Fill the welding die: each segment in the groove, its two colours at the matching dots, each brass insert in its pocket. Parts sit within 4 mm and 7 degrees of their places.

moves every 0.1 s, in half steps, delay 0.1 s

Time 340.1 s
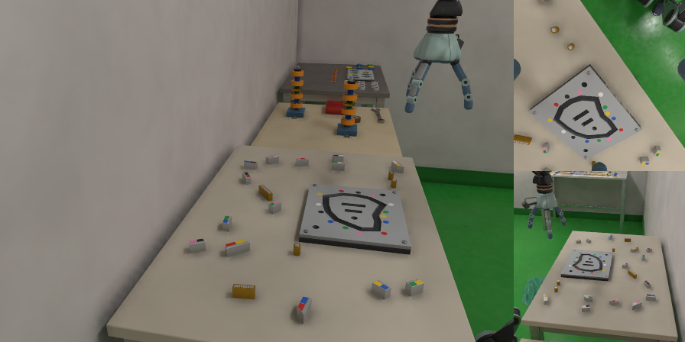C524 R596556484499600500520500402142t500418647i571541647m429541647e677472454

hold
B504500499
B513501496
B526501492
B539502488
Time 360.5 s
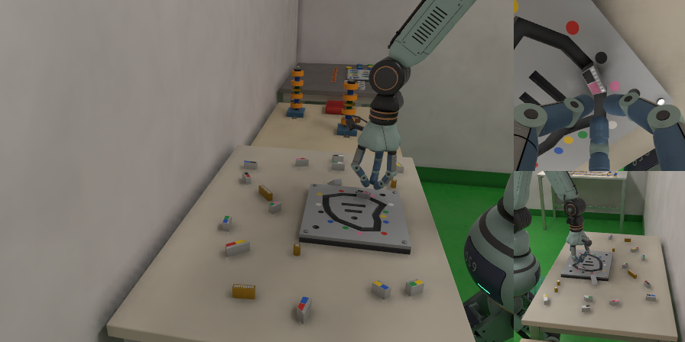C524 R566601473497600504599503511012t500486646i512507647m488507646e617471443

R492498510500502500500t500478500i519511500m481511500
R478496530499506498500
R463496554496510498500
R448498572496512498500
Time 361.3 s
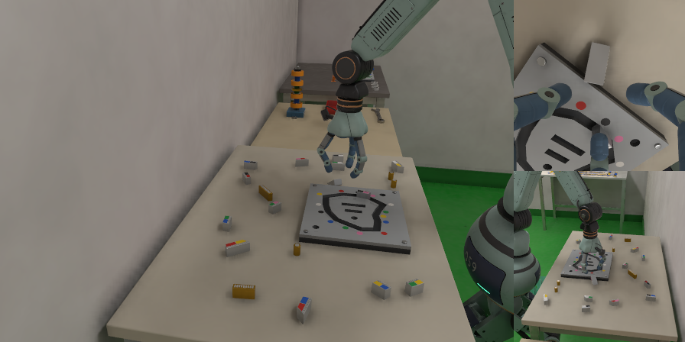C524 R552600493500600500600500499056t500464646i531518647m469518646e604477454

R490500511
hold
R500500500
hold
R500500500500502500500
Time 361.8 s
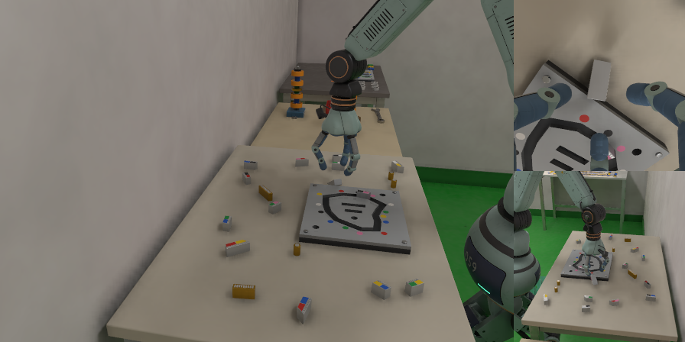C524 R550601495500600500600500497056t500464646i531518647m469518646e601479456

R500500500
R500500500500500500500t500502500i498499500m502499500
R500500500500498500500t500504500i496497500m504498500
R500500500499496503500t500504500i496497500
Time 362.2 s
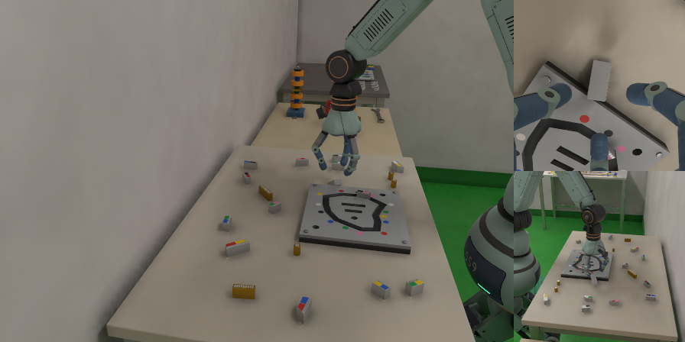C524 R550601495500600500600500497056t500464646i531518647m469518646e601479456

R501502502499486506500t500504500i496497500m504498500
R499502503501474509500t500504500m504498500
R500504504499462514500t500502500i496498499m504498499
R500504504497454518500i499500500m501499500
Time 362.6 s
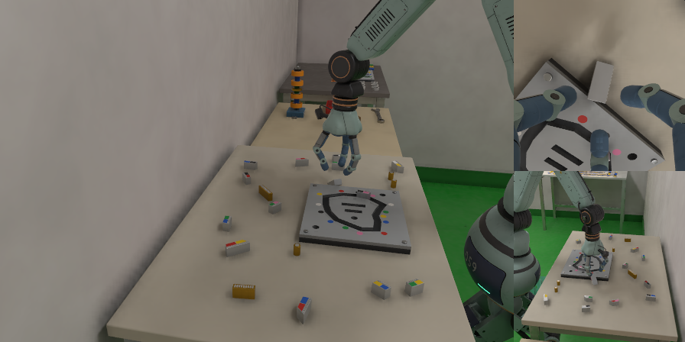C524 R550601496495600500599505511044t500470646i526514647m474515646e603478456

R500504507494446520500t500502500i496498499m503498499
R498504508493444519500t500500501i500501500m500500501
R498504508491442520500t500503499i496498499m503498499
R498504508488440519500t500500501i502501500m499500500
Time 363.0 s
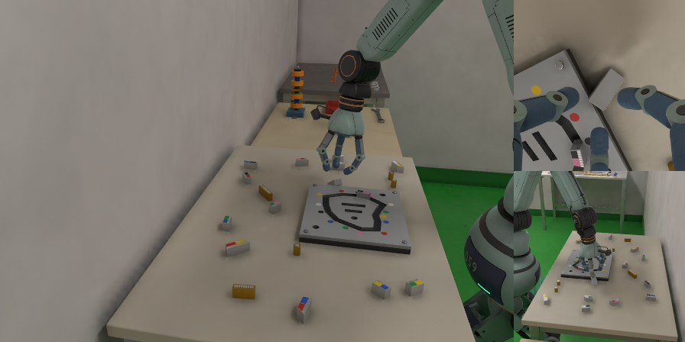C524 R549602497483598491586519548040t500471647i523514646m476514646e603478460

R498506508487440517500t500501500m499500500
R496506509484442517500t500499501i502501501
R496506509482442513500m499501501
R497506511481442512500
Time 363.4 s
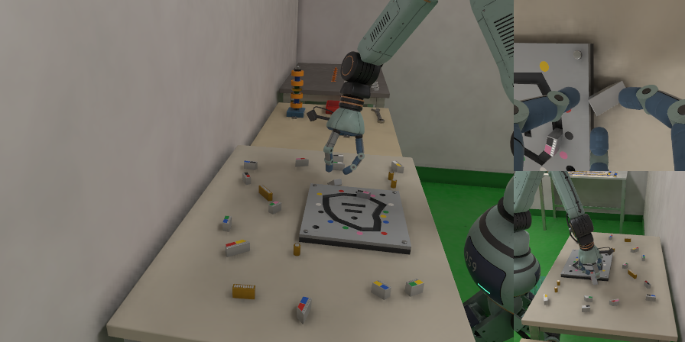C524 R549603498479594472555535576041t500471647i525514646m476514646e599483469

R496504509480442510500
R496504509481444507500
R495506508480442505500
R494506509479442504500
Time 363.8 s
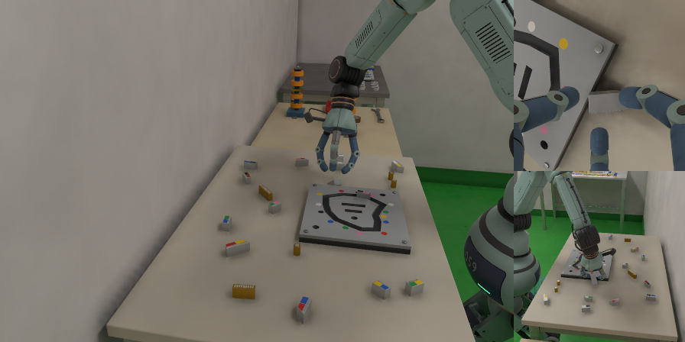C524 R549604500490587452516549586041t500471647i525514647m475515647e592492479

R494506509479448501500
R495506508483452499500
R496504505486462497500
R497502502490474499500
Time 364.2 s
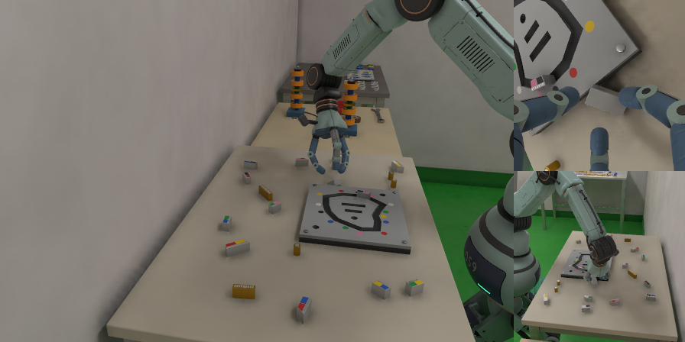C524 R548605501511579440484561578041t500471647i525514647m475515647e585502486

R500502500494486499500
R500502500
R500500500500498500500
hold
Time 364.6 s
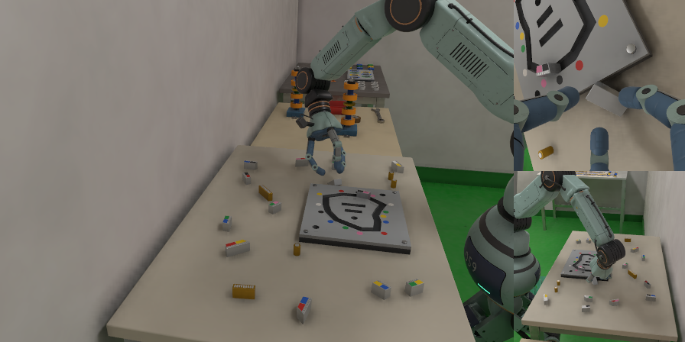C524 R548605501517577439478564574041t500471647i525514647m475515647e583505487

hold
R504510495507500500500t500501500m501499500
R507520489512498500500
R507524484
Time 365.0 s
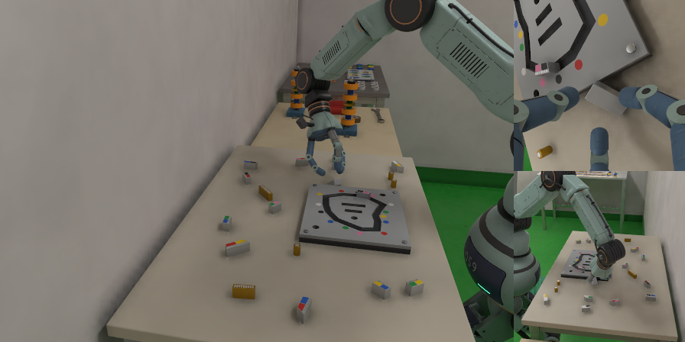C524 R549606501518579441477561576041t500472647i525514647m475514647e583503485

R505524485
R504520488
R503516489
R502512492
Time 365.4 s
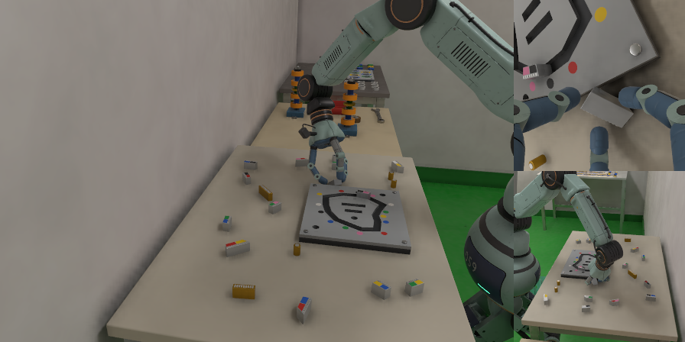C524 R550611498518580443477560577040t500472647i525514647m476514647e582504484

R503508493
hold
hold
Rt500506500i495498500m505497500
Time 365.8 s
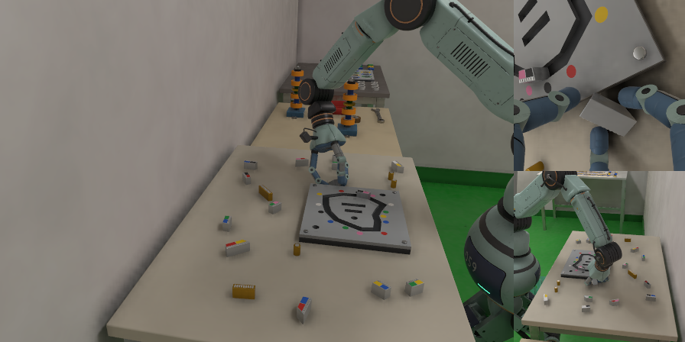C524 R550613496518580443477560577040t500472647i525514647m476514647e582504484

hold
Rt500506500i495497500m505497500
Rt500506500i495497500m505497500
Rt500506500i496497500m505497500
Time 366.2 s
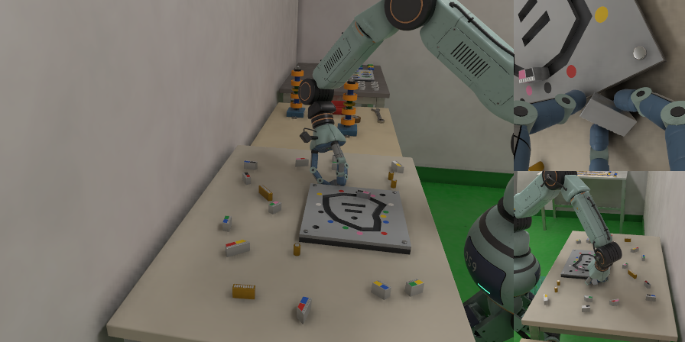C524 R550613496518580443477560577029t500478647i520512647m481511647e582504484

Rt500506500i495497500m505497500
Rt500500499i499500499m505497499
Rt500505498i495497498m504498498
Rt500508496i491495495m508496495
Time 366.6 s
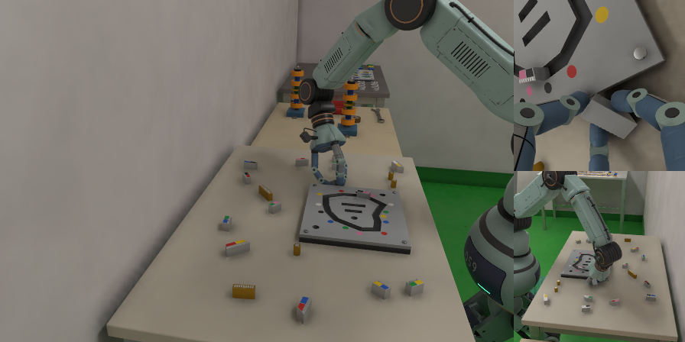C524 R550613496518580443477560577023t500481647i518510647m484509647e582504484

hold
hold
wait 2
R500498500
R500494500
